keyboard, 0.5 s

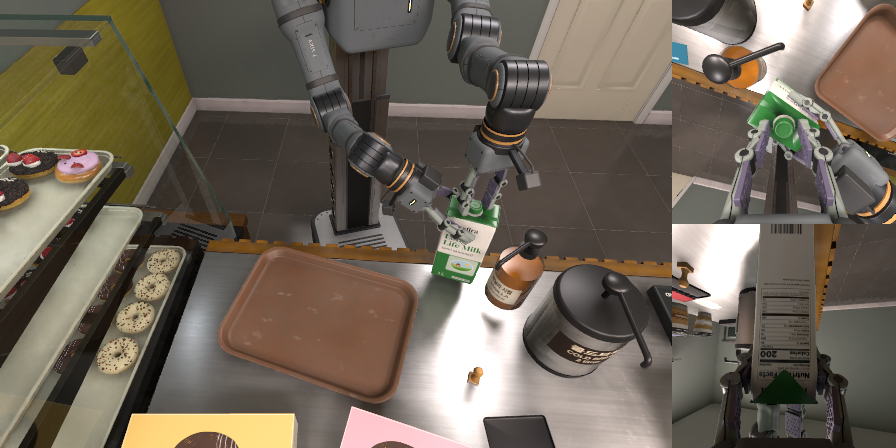R 238 586 496, 82 49 -30, 34 0 94, 59. L 241 527 495, 0 100 0, -96 0 -29, 37. Camera 1687, -2 76 65, 100 2 0

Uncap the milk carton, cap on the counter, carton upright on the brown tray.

R> x10 L> r1 q1 x21
